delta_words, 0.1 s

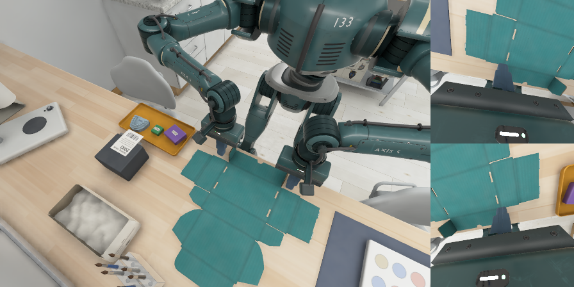R -8 549 333, -5 99 -10, -87 0 50, 0. L 182 550 221, -5 99 -9, -87 0 49, 0. Base. Camera 646, -4 83 55, 100 5 0

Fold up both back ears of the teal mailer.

R left 39 down 8 near 25 tipnear 1 tipleft 1 open 1 L right 1 down 8 near 45 tipnear 1 tipleft 1
